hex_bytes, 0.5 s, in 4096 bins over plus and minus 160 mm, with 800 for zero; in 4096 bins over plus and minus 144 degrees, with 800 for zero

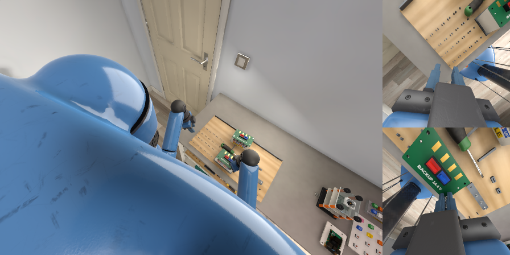R 255 774 152, 0 100 0, 94 0 35, 7. L 8 719 389, 32 95 -2, -5 0 -100, 30. Base. Camera 874, 0 88 48, 100 0 0

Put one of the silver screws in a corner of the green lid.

8028028047FF7FFB8DFFF800800800800800800AD3800800800
